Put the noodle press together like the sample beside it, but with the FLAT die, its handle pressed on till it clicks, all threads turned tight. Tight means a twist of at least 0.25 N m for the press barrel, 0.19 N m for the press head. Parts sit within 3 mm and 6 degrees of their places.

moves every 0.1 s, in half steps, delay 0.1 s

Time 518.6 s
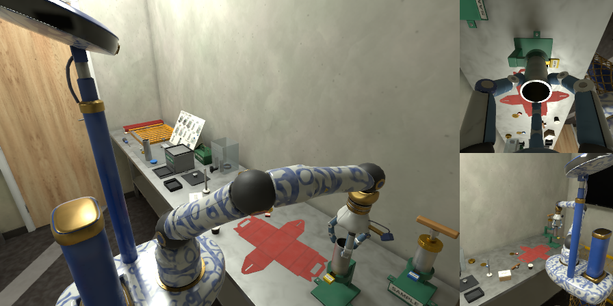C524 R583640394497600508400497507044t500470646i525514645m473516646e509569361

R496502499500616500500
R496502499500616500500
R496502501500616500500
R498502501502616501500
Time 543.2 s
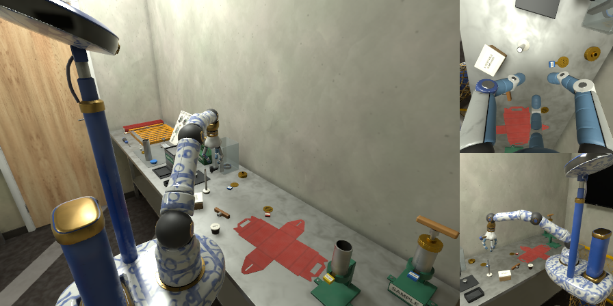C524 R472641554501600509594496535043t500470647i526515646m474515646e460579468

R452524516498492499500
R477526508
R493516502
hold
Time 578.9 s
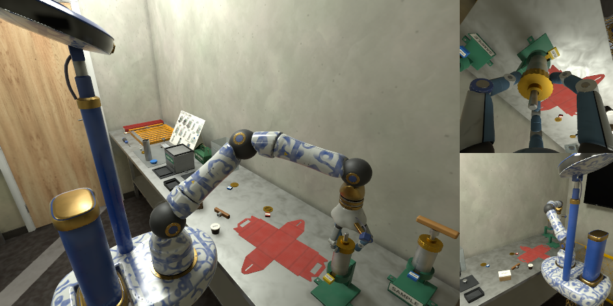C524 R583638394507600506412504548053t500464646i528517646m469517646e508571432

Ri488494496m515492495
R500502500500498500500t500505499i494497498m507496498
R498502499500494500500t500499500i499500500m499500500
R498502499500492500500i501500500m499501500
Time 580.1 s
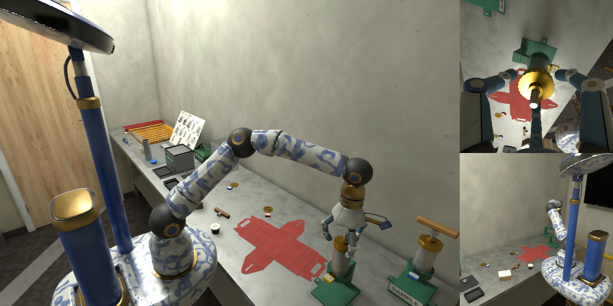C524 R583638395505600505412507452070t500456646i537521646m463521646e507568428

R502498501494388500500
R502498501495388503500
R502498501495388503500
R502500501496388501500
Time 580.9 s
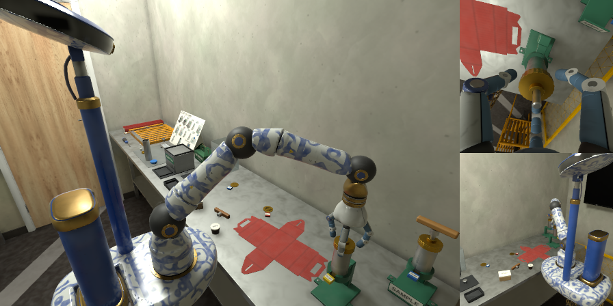C524 R583638395501600501552500414072t500456646i538521646m462522647e506565420

R501500498499388502500
R502498501502388501500
R499498502502388501500
R500500500500388500500
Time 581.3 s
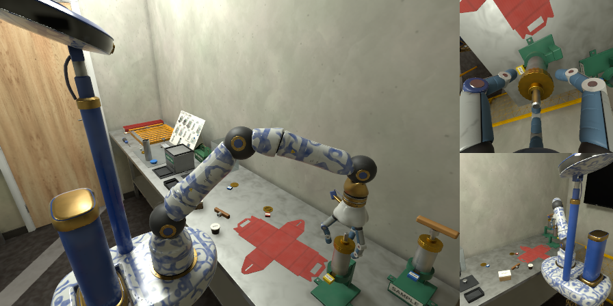C524 R583637395500600501599500489072t500456646i538521646m462522647e505563414

R500502500499388502500
R500500500499390502500
R500500500502390501500
R500500500502388501500
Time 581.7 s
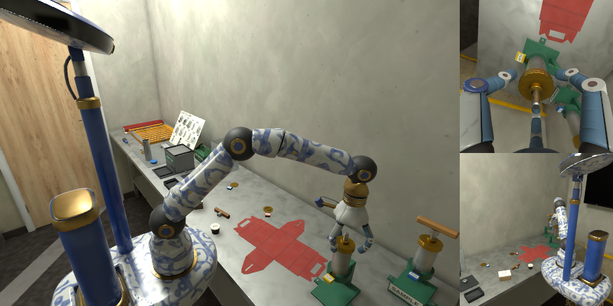C524 R583638395500600500583500556072t500456646i538521646m462522647e505562411

R500500500500388500500
R500500500500388500500e497498487
R498500499500388500500
R500498500500388500500
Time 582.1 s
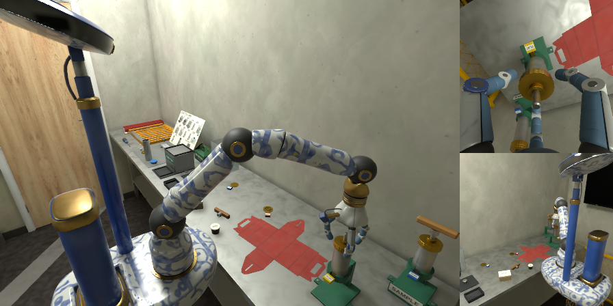C524 R583638395500600501507499600072t500456646i538521646m462522647e504561406

R501498498500388500500
R501500498500388500500
R500500500500388500500i500500501m501500500
R499500502500390500500t500505501i496498501m505498500
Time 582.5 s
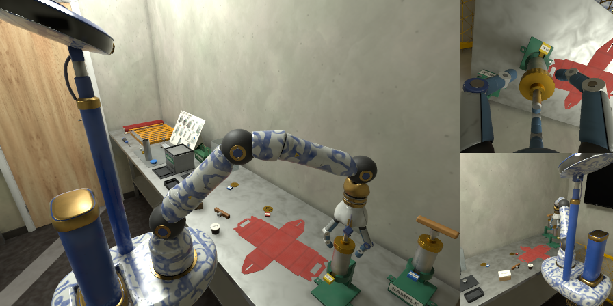C524 R583638395500600500432500573072t500456646i538522646m462522647e504561401

R500500500500390500500t500505500
R500500500500414500500t500505500i495498500m504497500
R500500500500454500500t500505500i495497500m504497500
Rt500505500m504497500
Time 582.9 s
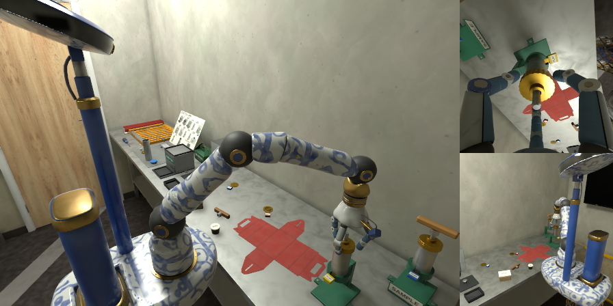C524 R583638395501600500403501524062t500461646i534519647m466520647e503561399

R500500500500502500500i495497499m505497499
R501498498500534500500t500506498i490494497m509495497
R500498500500576500500t500510497i486492495m514492495
R500500500500604500500t500508498i488494496m512492496
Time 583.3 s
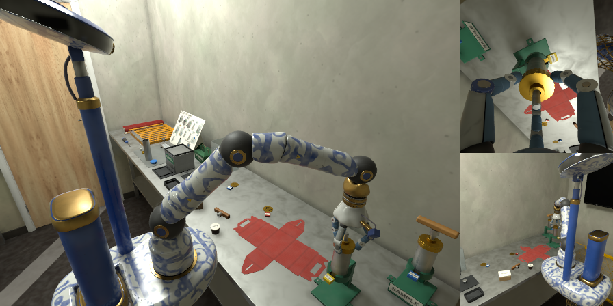C524 R583638395500600500407500537054t500465646i531517647m469518646e503561399

R500498500500614500500t500507498m511492496
R500498500500614500500t500506498i489496497m510493497
R500498500500614500500m509493497
R500498500500614500500e503502526
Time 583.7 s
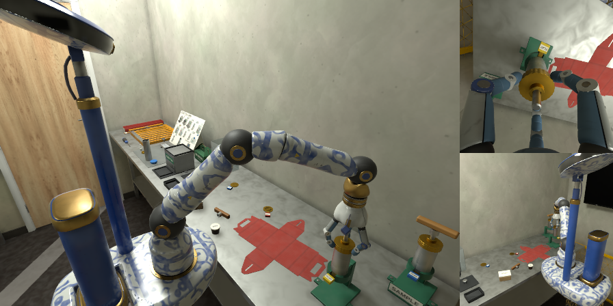C524 R583638395500600500463500593053t500465646i531517646m470518646e504561402

R500498500500614500500
R500498500500612500500i488495497m510493497
R500498500500612500500t500508498
R500498500498614499500i487495496m511492496
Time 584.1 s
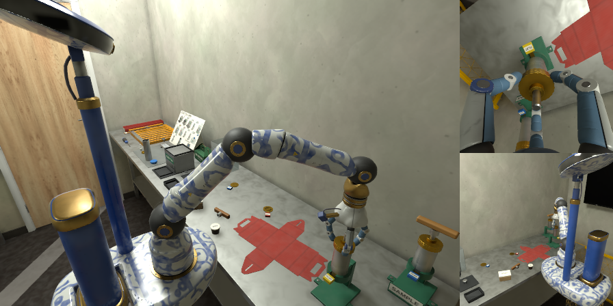C524 R583638395500600501551499586053t500465646i530517646m470517646e505562408

R500498500498614499500
R500498500500614500500i488496496
R500498500500614500500
R500498500498614499500
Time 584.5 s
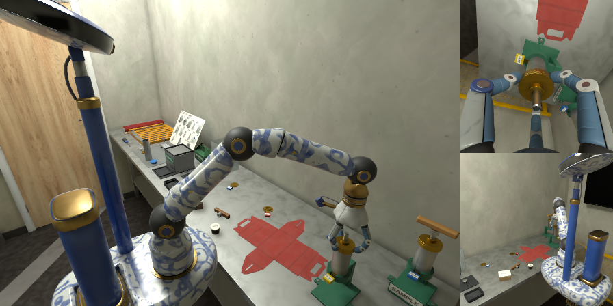C524 R583638395500600501595500531053t500465646i530517646m469517646e505562411

R500498500498612499500
R500498500501612498500
R500498500501614498500
R500498500500614500500e507512529
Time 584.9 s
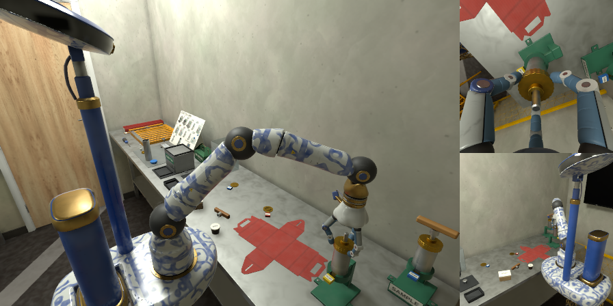C524 R583638395500600501587500452053t500465646i529517646m469517646e506563415

R500498500498612499500
R500498500498612499500
R498496499498614499500
R498498499500614500500
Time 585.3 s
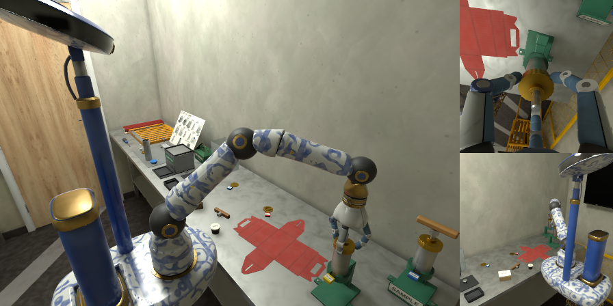C524 R583638395500600501525501403053t500465646i529517646m469517646e507566421

R498498499499614498500i490495497
R499496502498614499500
R499496502498614499500
R499498502500612500500
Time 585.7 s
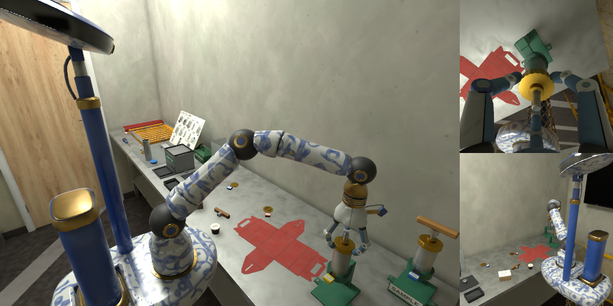C524 R583638395500600500445500416053t500466646i530517646m469517646e508568425

R498498501500612500500
R499496502498614499500
R499496502498614499500e508522525
R499496502498596499500
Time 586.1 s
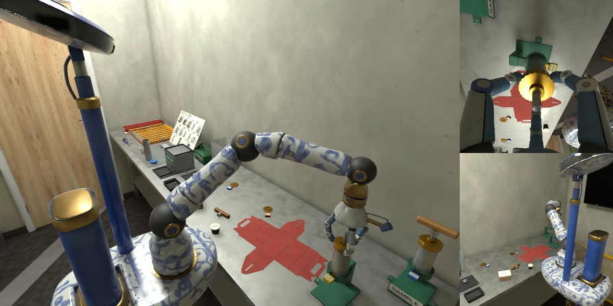C524 R583639395500600500402500483053t500466646i530517646m470518646e510571429

R499498502500572500500t500507498m510493497
R499496502500554500500
R498498501500548500500e506512510
R498498499500546500500e520548532
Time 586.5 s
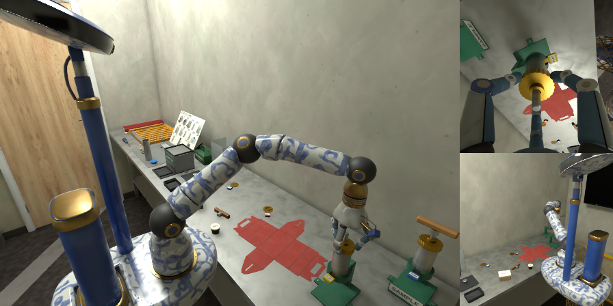C524 R583639395500600500407500537053t500465646i531517646m470517646e511575433

R499496502500530500500e523554535
Ri490497497m510493497
R499498502500502500500
hold
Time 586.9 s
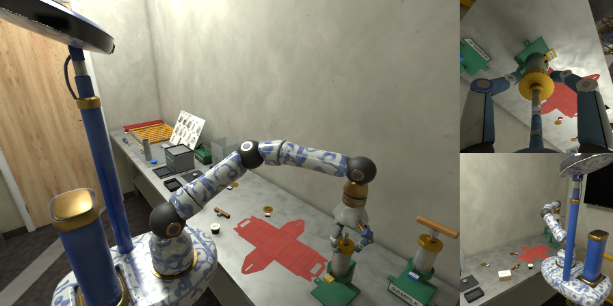C524 R583639395500600500413500549054t500465646i531516646m470517646e514582437

hold
R499496502500496500500t500506499i491498498m507494498
R499496502500492500500t500502499i496499499m503498499
R499498502500490500500t500499500i501500500m500501500
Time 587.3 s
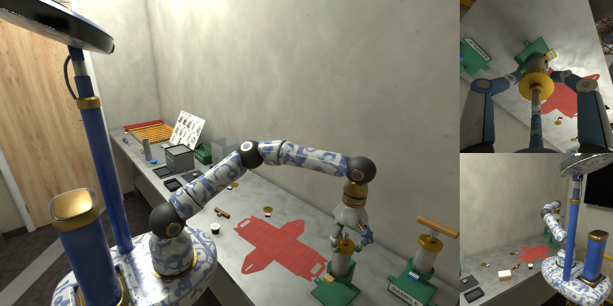C524 R583639395500600500412500548054t500464646i531517647m470517646e514582437

R499498502500484500500t500499500i501500500m499501500
R500498500502450501500t500499500i502501500m499501500
R500498500502414501500t500498500m498501500
R501500498500396500500t500495500i504502500m495503500e492484490
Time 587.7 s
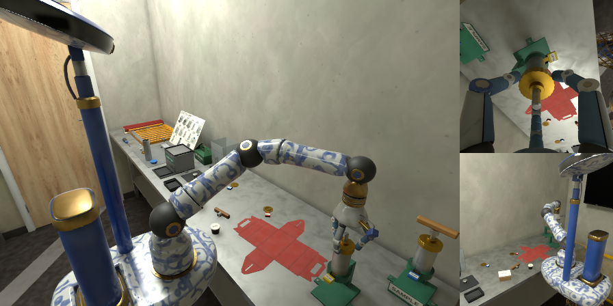C524 R583638395500600501401500515059t500462646i534519647m469518647e513580436

R498500499500392500500i505503500m495503500
R498500499499392502500i503502500
R501498498500392500500
R501498498500392500500e493484488
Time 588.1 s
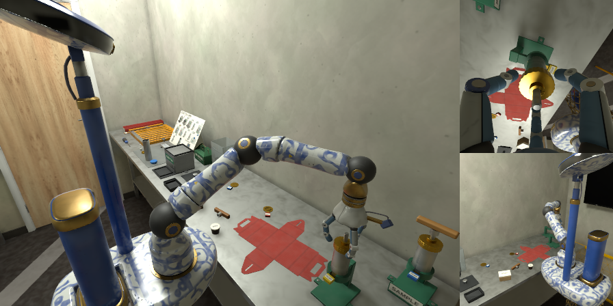C524 R583638395500600500414500450068t500458646i537521647m464521646e512577434

R500500500500392500500
R500500500500392500500
R500498500501392502500
R500498500501390502500
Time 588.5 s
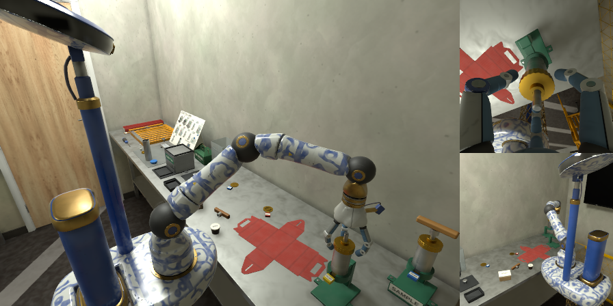C524 R583638395500600500484500401068t500458646i537521647m464521646e510572430

R500500500500390500500e494484486
R498500499500392500500
R500500500500392500500
R501500498502392501500
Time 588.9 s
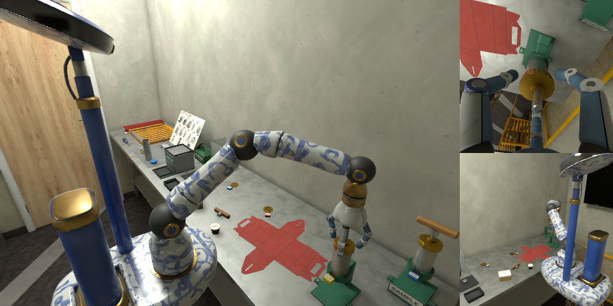C524 R583638395500600500559500419068t500458646i537521647m464521646e509569426

R501498498502392501500
R500498500499392502500e497490482
R500500500500392500500
R500500500500392500500
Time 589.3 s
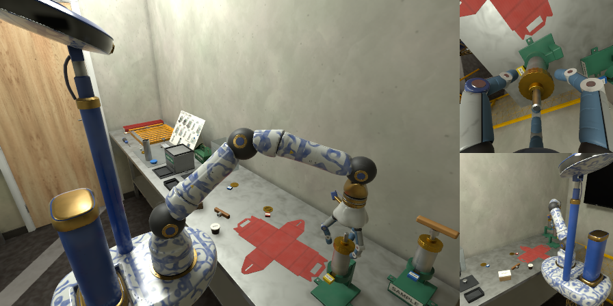C524 R583638395500600500597500474068t500458646i537521647m464521646e508567422

R500498500500392500500
R500500500499392502500
R500500500501392502500e498496483
R500500500502392501500
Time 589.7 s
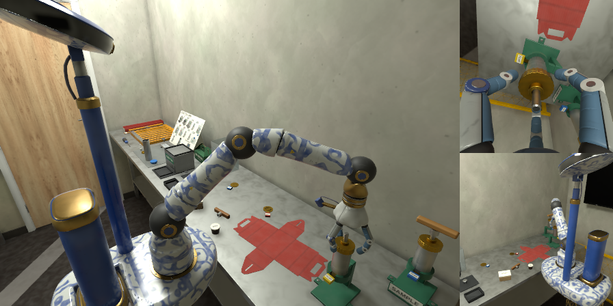C524 R583638395500600500587500550068t500458646i537521647m464521646e506564418

R500500500500392500500
R500498500500392500500
R500500500500392500500
R500500500500392500500
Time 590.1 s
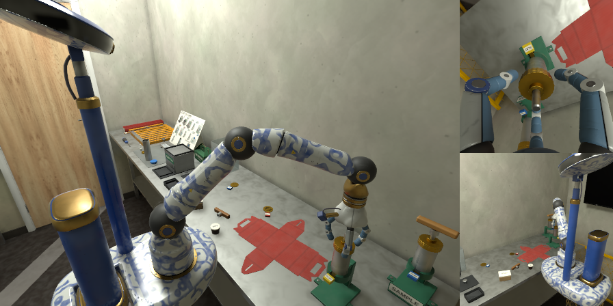C524 R583638395500600501526499597068t500458646i537521647m464521646e506563414

R500500500500392500500
R500498500499392502500e498498485
R500500500499392502500t500502500i497499500m502499500
R500500500502392501500t500504500i495498500m504498500
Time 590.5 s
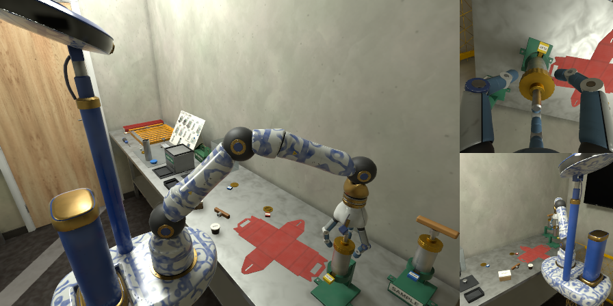C524 R583638395500600500450500587068t500458646i537521647m464521646e505562410

R498500499502400501500t500504500
R498500499500432500500t500504500i495498500m504498500
R500500500500470500500t500501500i499500500m501500500
R500498500500494500500t500504500i494497499m505497499
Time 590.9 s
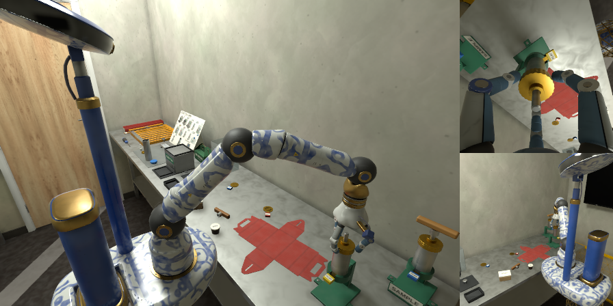C524 R583638395500600500410500544058t500463646i532519647m468519647e504561406

R500498500500512500500t500509498i489493497m511493497
R500500500500550500500t500513496i483490494m517490494
R500500500500586500500
R500500500500606500500t500510497i486493495m513491495e503504526
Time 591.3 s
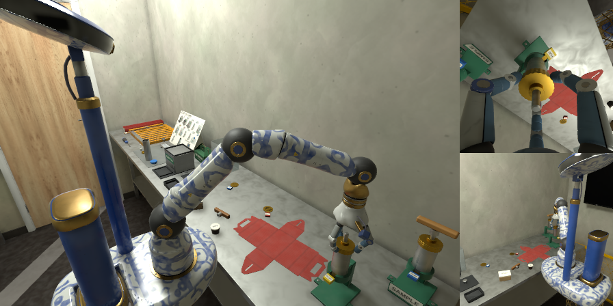C524 R583638395500600501428500570053t500465646i530517646m471518646e505562407

R500498500498610499500t500508498i487494496m511492496
R500498500498610499500i488494496
R500498500501610498500t500508498m510493497
R500498500501610498500i489495496
